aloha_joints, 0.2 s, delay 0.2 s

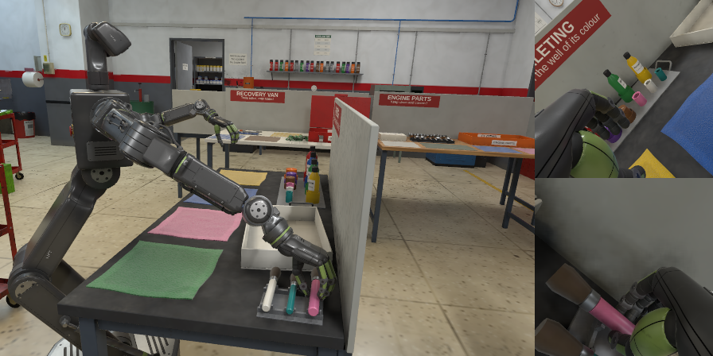R joints 51 87 -84 56 -100 16 -157, 374 -801 34, 5 -23 -97, 79 -59 19, 16, tips 15 31 124, 21 63 125, 4 63 125, -12 61 121, -28 60 109. L joints 61 49 -45 88 97 -61 -33, 568 192 203, 17 -26 -95, -51 80 -31, 48, tips 15 -15 125, 21 -79 125, 4 -78 125, -12 -79 121, -28 -81 109. Torso joints 442. Base. Camera -73 -1372 481, 47 85 -25, 88 -47 4
[1.059, 0.858, -0.794, 1.534, 1.694, -1.067, -0.568, 0.50, 0.015, -0.015, 0.125, 0.021, -0.079, 0.125, 0.004, -0.078, 0.125, -0.012, -0.079, 0.121, -0.028, -0.081, 0.109, 0.894, 1.521, -1.467, 0.974, -1.747, 0.279, -2.749, 0.17, 0.015, 0.031, 0.124, 0.021, 0.063, 0.125, 0.004, 0.063, 0.125, -0.012, 0.061, 0.121, -0.028, 0.060, 0.109, 0.442, 0.000, 0.000, 0.000]

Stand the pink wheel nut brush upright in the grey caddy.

[1.058, 0.859, -0.793, 1.534, 1.695, -1.067, -0.568, 0.50, 0.015, -0.016, 0.125, 0.021, -0.079, 0.125, 0.004, -0.079, 0.125, -0.012, -0.080, 0.122, -0.027, -0.081, 0.109, 0.945, 1.637, -1.399, 1.132, -1.844, 0.396, -2.693, 0.01, 0.016, 0.050, 0.118, 0.020, 0.052, 0.122, 0.004, 0.058, 0.123, -0.012, 0.059, 0.120, -0.028, 0.060, 0.109, 0.442, 0.000, 0.000, 0.000]
